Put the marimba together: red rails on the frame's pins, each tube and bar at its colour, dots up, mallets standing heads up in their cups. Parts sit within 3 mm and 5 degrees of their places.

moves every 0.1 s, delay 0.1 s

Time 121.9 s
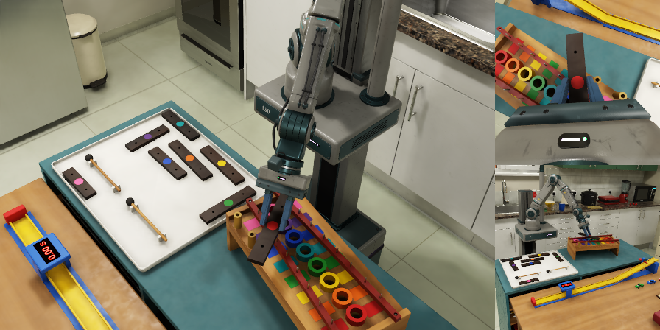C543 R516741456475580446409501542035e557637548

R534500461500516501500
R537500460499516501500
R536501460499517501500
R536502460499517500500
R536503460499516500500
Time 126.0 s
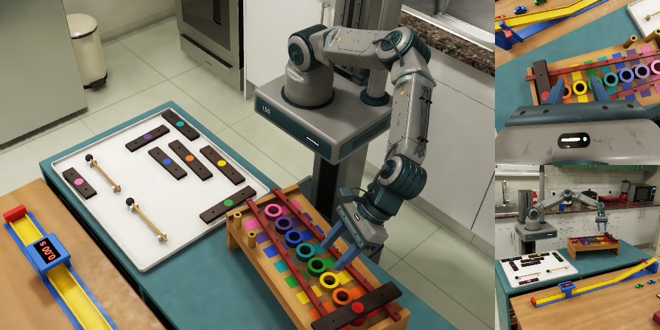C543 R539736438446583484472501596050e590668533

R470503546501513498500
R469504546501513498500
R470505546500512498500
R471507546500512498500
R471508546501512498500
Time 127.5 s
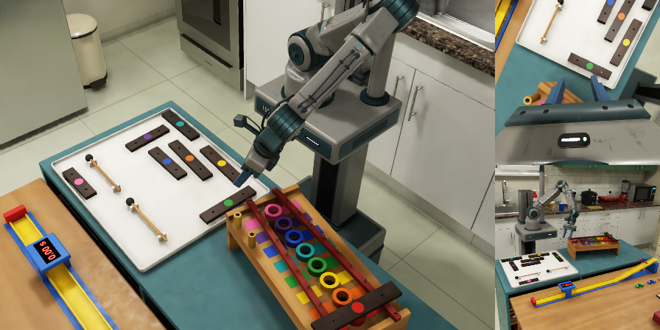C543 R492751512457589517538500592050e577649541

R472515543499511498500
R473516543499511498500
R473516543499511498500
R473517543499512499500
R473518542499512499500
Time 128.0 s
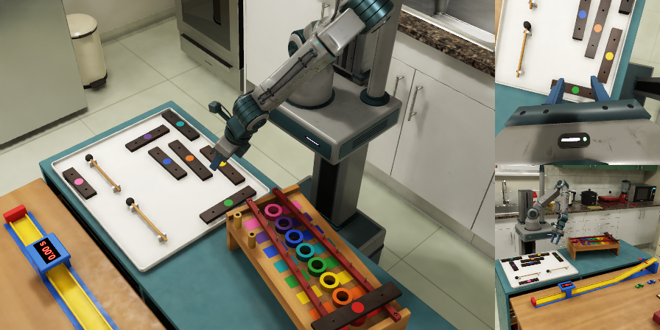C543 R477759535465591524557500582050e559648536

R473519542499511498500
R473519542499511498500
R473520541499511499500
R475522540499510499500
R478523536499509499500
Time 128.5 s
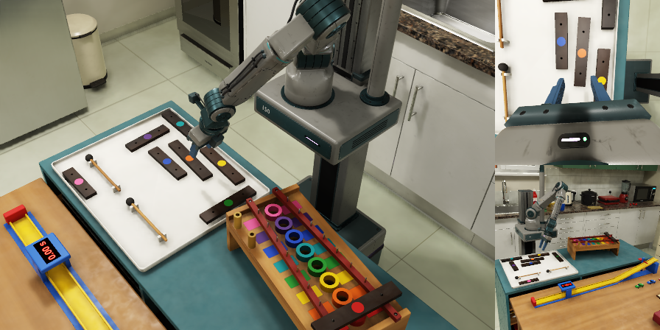C543 R462770558473592529573500568050e532650534

R480523530499509499500
R487519520499506499500
R493515511
R498507504499501500500
R500502501
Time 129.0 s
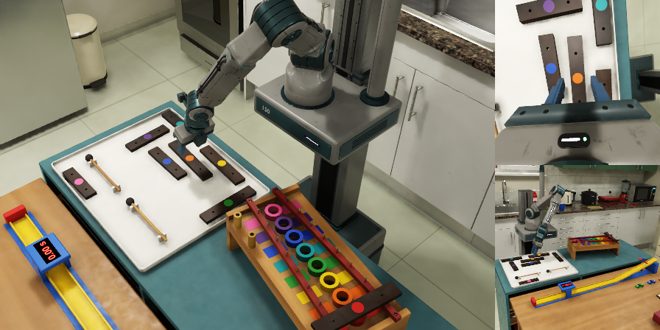C543 R454780570478593530580500560050e516654536

hold
hold
R499507500
R499515501499500500500
R499520501
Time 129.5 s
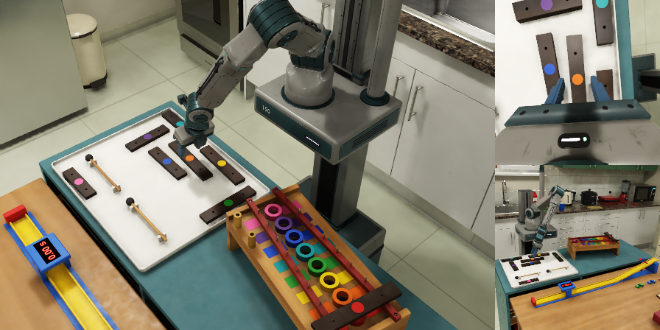C543 R454784570478593529580500560050e513656536

R500520501
R500517500
R500511500
R500505499
R500502500
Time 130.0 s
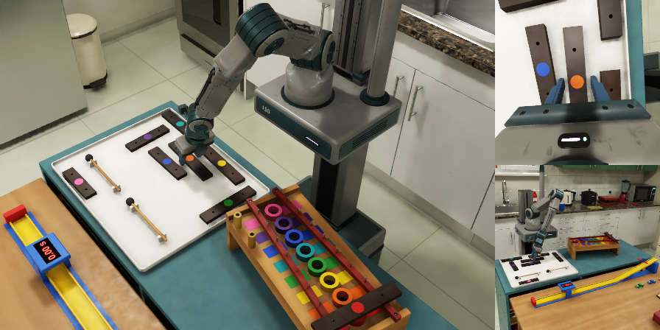C543 R454791570478593529580501560050e507660535

hold
hold
R500500500500500500460
R500500500500500500460
R500500500500500500460
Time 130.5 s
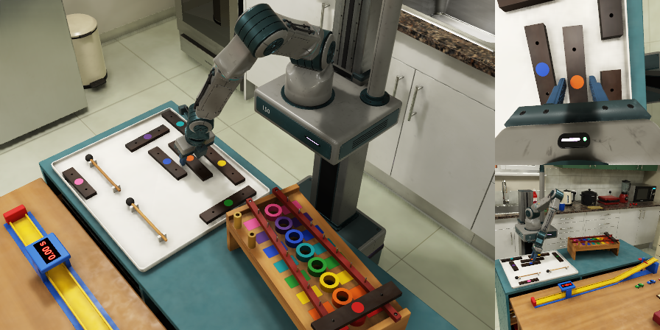C543 R454791570478593529580501559035e507660535

R500500500500500500490
R500500500500500500490
R500500500500500500490
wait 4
R500490500
R500478500
R501464499
R502454496500499500500
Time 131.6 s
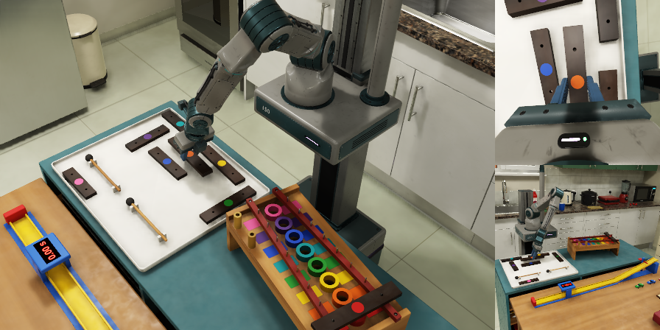C543 R454783569478593529580501560035e513655536

R508452487500496500500
R515456477501493501500
R521463468501491501500
R525469462501490500500
R526475459500489500500
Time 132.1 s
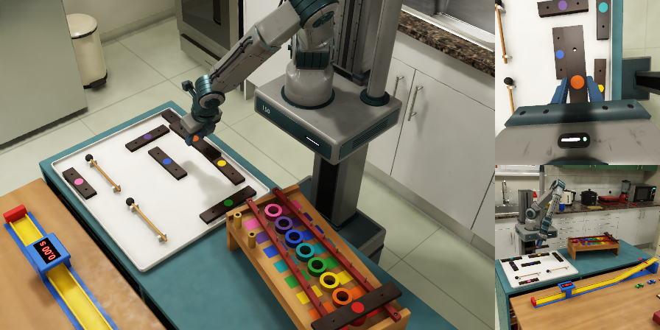C543 R463761556474593526572501570035e540644540

R527479457500488500500
R528482456500487500500
R528485455500487500500
R528487455500487500500e533501506
R529488455500487500500
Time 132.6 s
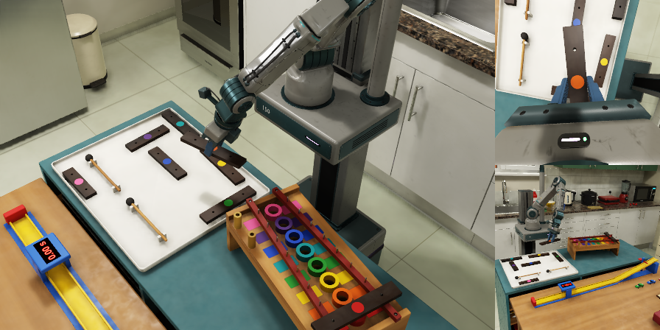C543 R478751532468593519553501585035e561641544

R530490455500487500500
R529491454500487500500
R529492453500487500500
R530493454500487500500
R530494454500487500500
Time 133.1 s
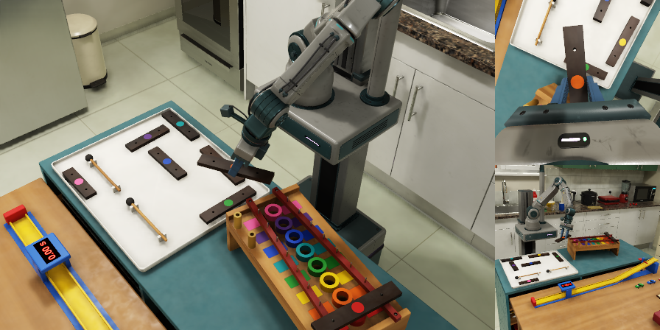C543 R495746507464593511531500595035e573643546

R530494454500487500500
R530495453500487499500
R530496453500487500500
R530497453500486500500
R531498454500486500500
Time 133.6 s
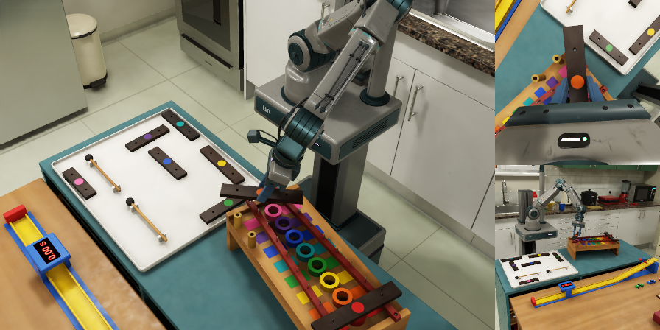C543 R511744482463593503507500600035e578648543

R530498454499487500500
R530498453499487500500e506516487
R530499453500487500500e505518486
R531500453500487500500e502519484
R530501453500487500500e500520484
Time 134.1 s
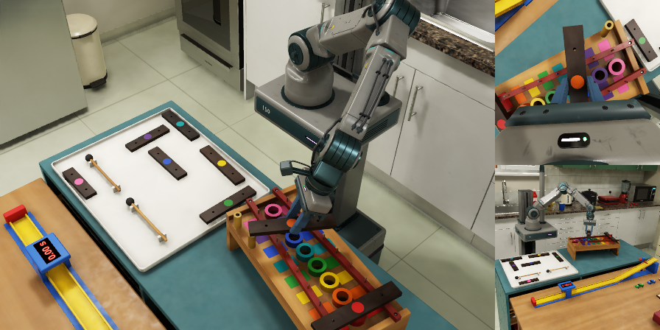C543 R528743456463593494482500598035e581657536

R531502454500486499500e499523482
R531503454499486499500e497524481
R530503454499487500500
R528505457499488500500
R525507461500489500500
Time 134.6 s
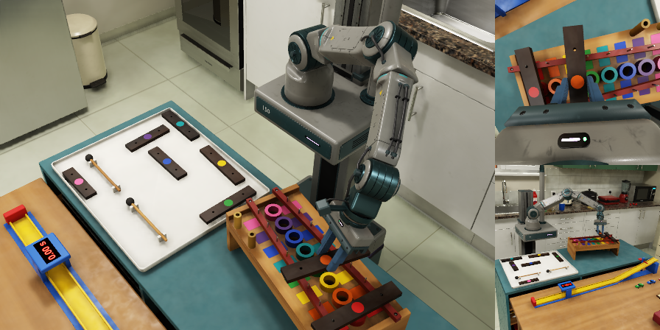C543 R545745432466593485459500591035e579671525

R518507472500492500500
R511507483499495500500
R505504493
hold
hold
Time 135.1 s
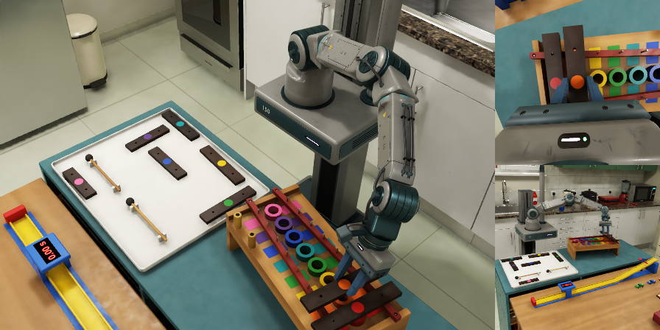C543 R550748423467593481451500587035e576679521

hold
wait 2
R500501501500500499500
R500504501
R500505501
R500506501
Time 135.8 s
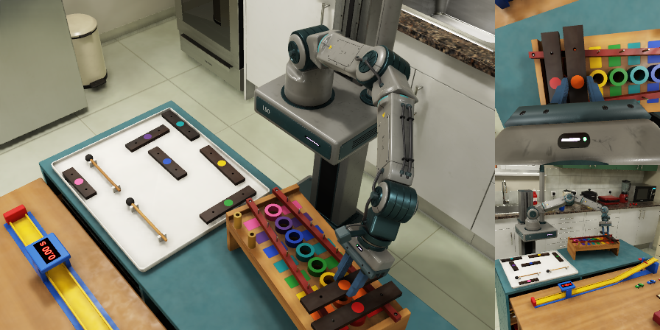C543 R550749424468593482451501587035e576679521

R500505501
R499505501
R499505500
R500505500
R500505500
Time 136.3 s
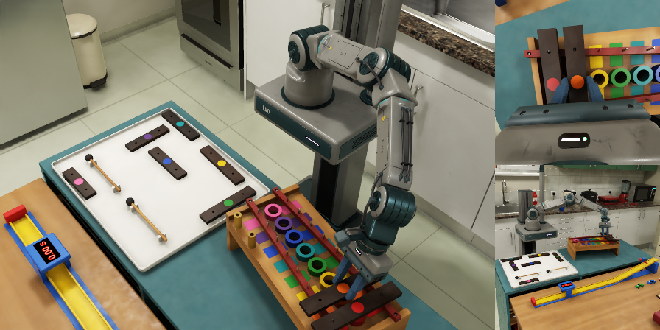C543 R550752424468593481451501587035e576680520

R500504501
R500503501
hold
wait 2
R500501500500499500510
R500500500500499500504
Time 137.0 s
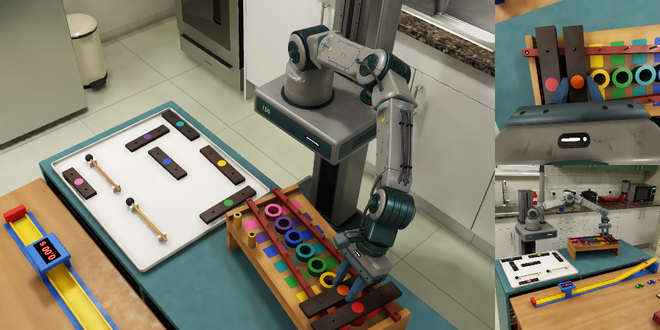C543 R550753424468593482451501587035e576680520

R499495500500500500500
R499485500
R495477508500503500500
R489473521500506500500
R483476534500509500500
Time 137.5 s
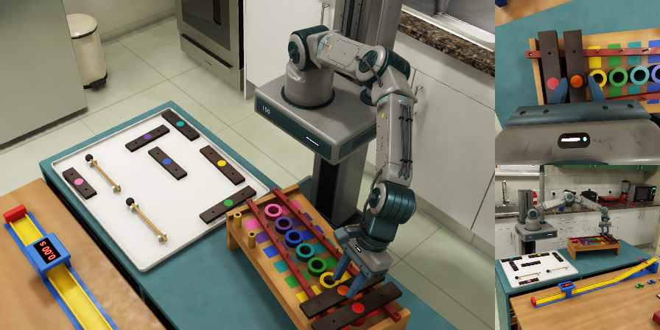C543 R549747426468593483453500588039e577674523

R478483543500513500503e513467525
R475491548500515500500
R474496550500515501500
R473500551500515501500
R474503551501515500500
